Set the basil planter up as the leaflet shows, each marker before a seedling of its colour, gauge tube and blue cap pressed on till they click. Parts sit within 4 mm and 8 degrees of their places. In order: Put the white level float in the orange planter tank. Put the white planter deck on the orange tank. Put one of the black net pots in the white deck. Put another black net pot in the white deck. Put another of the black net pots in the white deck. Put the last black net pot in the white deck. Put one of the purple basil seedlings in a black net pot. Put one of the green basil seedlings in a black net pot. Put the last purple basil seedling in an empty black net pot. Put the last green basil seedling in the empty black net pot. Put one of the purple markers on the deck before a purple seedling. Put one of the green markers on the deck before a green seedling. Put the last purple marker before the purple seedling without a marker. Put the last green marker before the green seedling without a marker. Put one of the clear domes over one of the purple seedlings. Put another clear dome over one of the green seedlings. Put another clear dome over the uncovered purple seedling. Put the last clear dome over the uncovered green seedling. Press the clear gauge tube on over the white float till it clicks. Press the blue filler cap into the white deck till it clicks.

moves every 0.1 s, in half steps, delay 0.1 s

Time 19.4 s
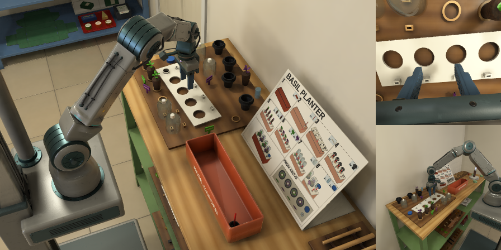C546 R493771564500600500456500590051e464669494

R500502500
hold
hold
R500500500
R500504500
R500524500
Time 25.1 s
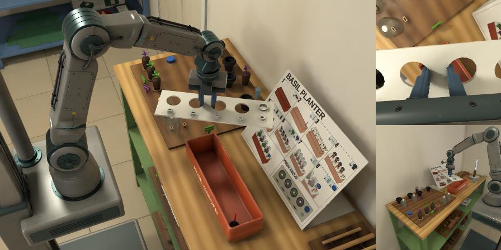C546 R510740499501600501597500476025e436646467

R513510451500538500500
R513510451499538498500
R513512451497538499500
R513516451498540501500
R512518452500538500500
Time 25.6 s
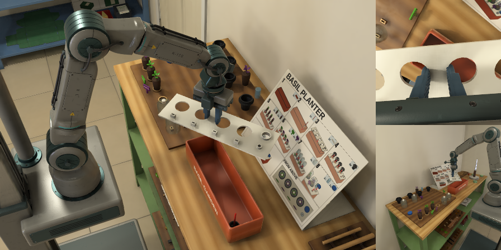C546 R514743486501600500582500443025e437647465

R511520455500538500500
R510522457499538498500
R512526456499538498500
R511528459500538500500
R510532462500538500500
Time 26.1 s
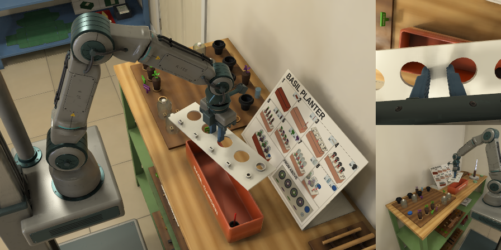C546 R517750474501600500557500418025e441648464

R509538467498538501500
R506544471497534499500
R504550479499522498500
R502548487
R500530496500502500500
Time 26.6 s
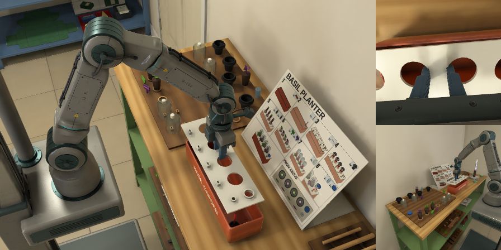C546 R519762468501600500536499407025e448651464

hold
hold
hold
R501498497
R501500495
R504500491
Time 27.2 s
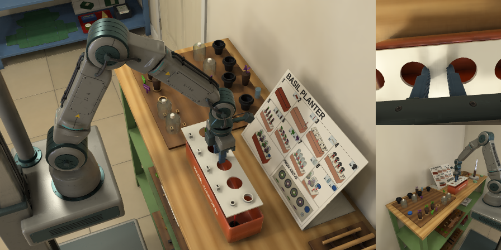C546 R519763467501600500536499407025e449651464

R506502490
R506502490
R506502490
R506500490
R503502489
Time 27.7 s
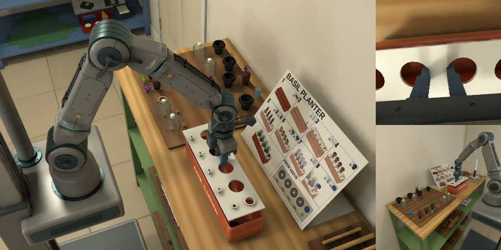C546 R520764465501600500536499407025e450652463

R503502489
R504504491
R503506494
R501510497
R499512498
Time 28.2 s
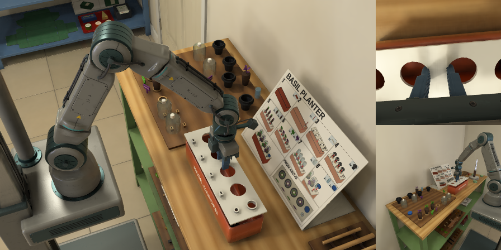C546 R521766463501600500536499407025e452653463

R500512500
R500510500
R500508500
R500510500
R500510500
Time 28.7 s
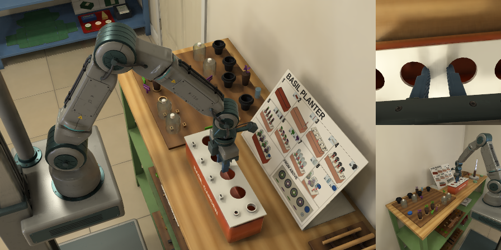C546 R521769463501600500536499407025e454654463

R498510501
R498510501
R500510500
R500510500
hold
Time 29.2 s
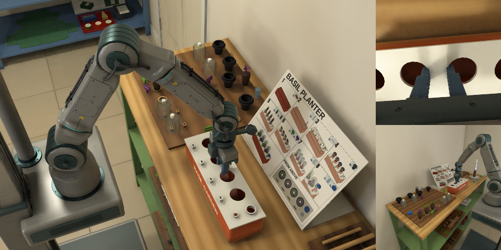C546 R521772463501600500536499407025e455655463

R499502498500500500500
R500498500
hold
hold
hold
hold
hold
R499500498500500500518
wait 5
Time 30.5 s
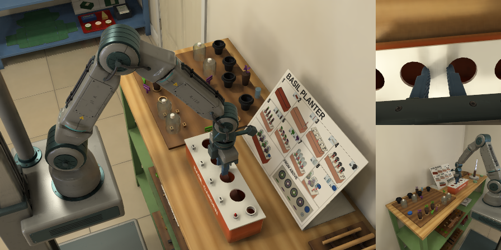C546 R521772463501600500536499407037e455655463

hold
hold
R500490500
R500466500501500502500
R498440504501500502508
R495420507
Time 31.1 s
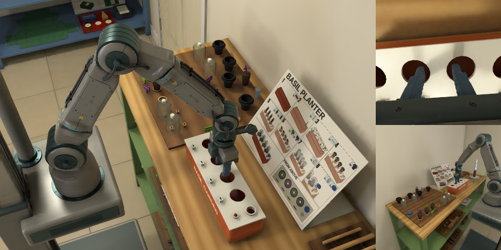C546 R521767463500600500536500407046e452653463

R488414519498500501510
R476422534
R467440544500500500504
R468464541
R477484529
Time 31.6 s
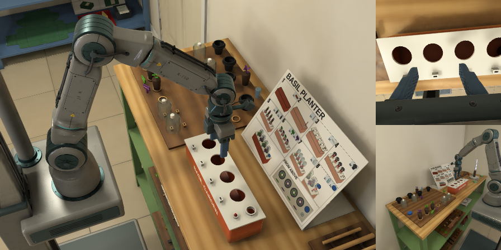C546 R515748470501600500536499407065e438647464

R490496515
hold
hold
hold
B497500494
B490500483
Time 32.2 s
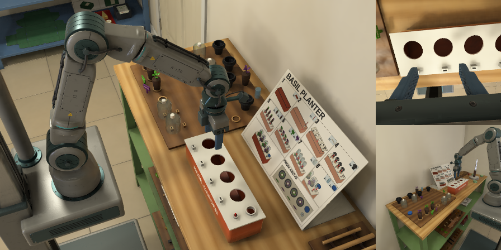C546 R513747473500600500536500407065e437646464

B481501468
R498498497 B474501454
B467502443
R501500497 B462502434
B457503427
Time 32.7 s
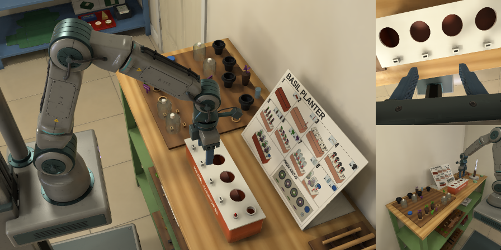C546 R503747452500600500522500403065e424647452

B454504422
B452504419
B453504420
B454504423
R500500500 B457504428
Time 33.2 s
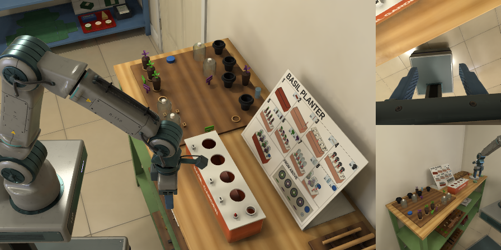C546 R475747415500600500494500400065e399647438

B461503436
B466503446
R502500503 B472502457
B480501469
B488501483
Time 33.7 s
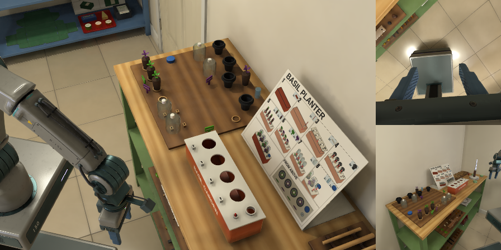C546 R447747394500600500473500404065e380646432

hold
R503502501 B500501503
B501501512
R501500502 B500501521
B500501530
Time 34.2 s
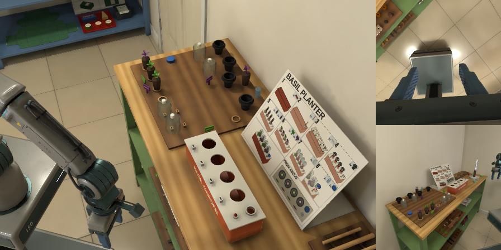C546 R446748395500600500474500404065e379647434

R501498502 B500501538
B500501545
B500501551
R498500501 B500501557
B500501563
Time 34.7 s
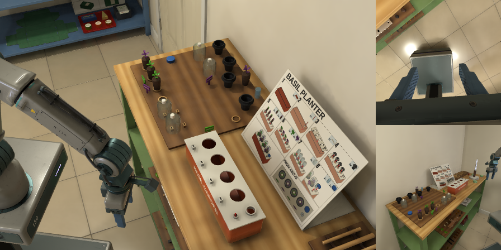C546 R454747413500600500489500401065e382646441

B500501569
B500501575
R501500502 B499501579
B499501582
B499501584
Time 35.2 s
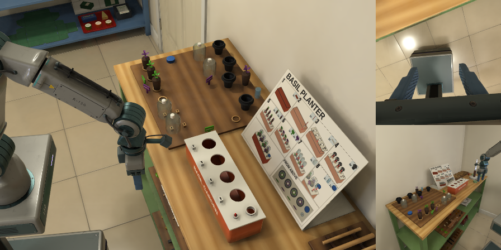C546 R460747445500600500515500401065e383647453

B500501586
B500501587
B499501588
B499501587
B499501586
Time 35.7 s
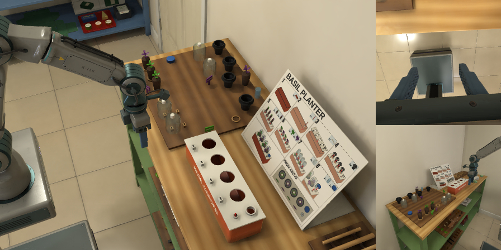C546 R455747483500600500545500411065e380647467

B499501584
B499501581
B499501577
B499502572
B499502567
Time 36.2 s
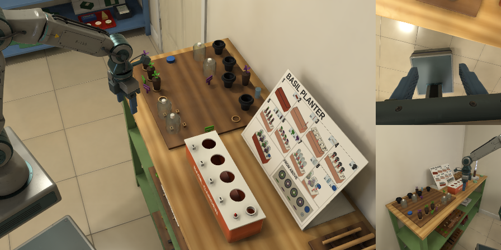C546 R441747516500600500569500427065e374647479

B499502562
B499502555
B499502548
R502500499 B499502541
B499502534
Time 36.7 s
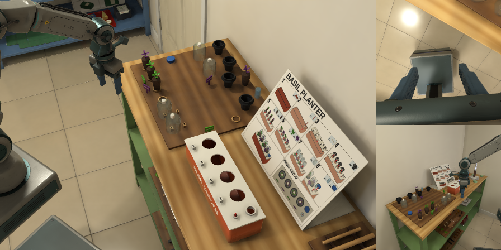C546 R426747536500600500582500443065e367647485

R501500497 B500502526
B500502518
R502500499 B500502509
B502502499
B507502489
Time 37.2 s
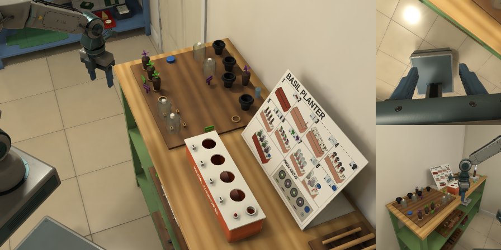C546 R419747542501600500586500449065e365647487

B514501474
R503500501 B523501455
B530500439
R504502500 B537499425
B541497413
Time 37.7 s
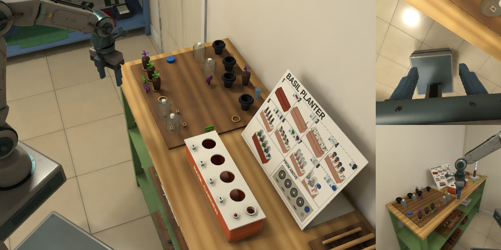C546 R433747542501600500581500442065e376647494

B546496407
R502500499 B548495405
B550495407
B549495409
B547495413
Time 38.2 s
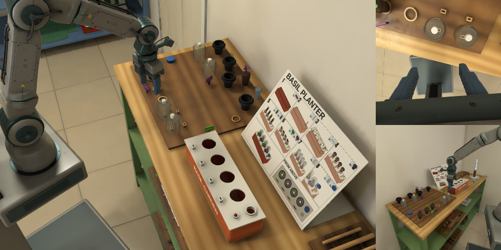C546 R470747530500600500561500421065e402647500

B544495418
B540495428
B535496439
B529496452
B521497466
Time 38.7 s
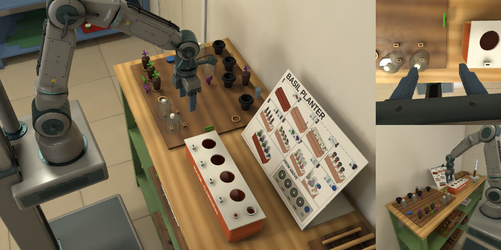C546 R498747510500600500539500408065e423647499

R498500501 B513497481
R497498502 B505498495
R498498504
hold
R500500500
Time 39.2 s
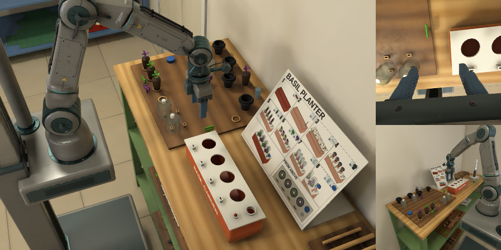C546 R503747506500600500534500406065e426647499

hold
hold
R501496502 B500500500
R510478510
R525460523
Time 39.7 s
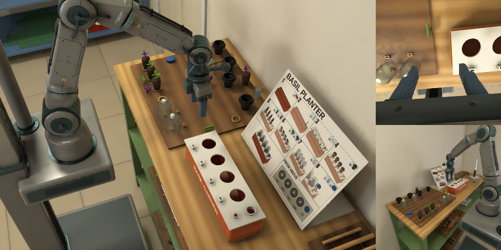C546 R503746507500600500534500406065e426647499

R546462545
R566476564
R577496574
R578510576500498500500
R577522574
